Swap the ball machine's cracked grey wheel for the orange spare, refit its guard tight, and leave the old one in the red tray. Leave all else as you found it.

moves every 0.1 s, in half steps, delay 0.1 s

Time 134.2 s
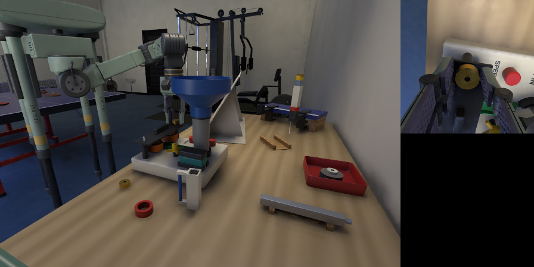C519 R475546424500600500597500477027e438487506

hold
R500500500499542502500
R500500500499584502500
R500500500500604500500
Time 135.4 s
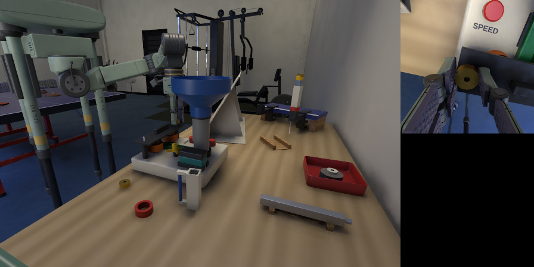C519 R475546424500600500462500407025e442500506

R497500501500596500511
R500500500500560500500
R500498500500512500500
R500498500500454500500
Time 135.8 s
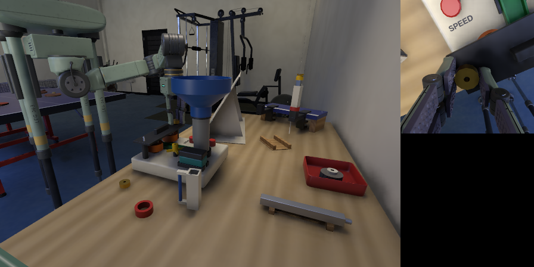C519 R475546424500600500420500440033e442501506

R500500500500410500500
R500500500500390500500e490466502
R500500500500384500500
R500500500500384500500
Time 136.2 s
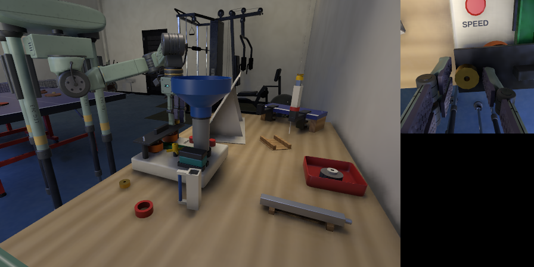C519 R475546424500600500461500408036e441497506

R500500500500384500500
R500500500500386500500
R502500501500386500500
R502500501500384500500e493484501
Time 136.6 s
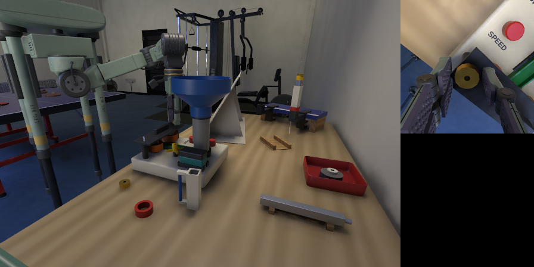C519 R475546424500600500552500415036e439489506

R500500500500394500480e496496503
R500500500500434500500
R500500500500486500500
R500500500500544500500
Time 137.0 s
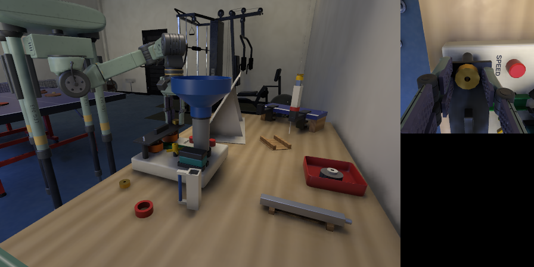C519 R475546424500600500591500459028e438488506

R497500501500588500500
R497500501500610500500
R497500501500612500500
R497500501500616500500
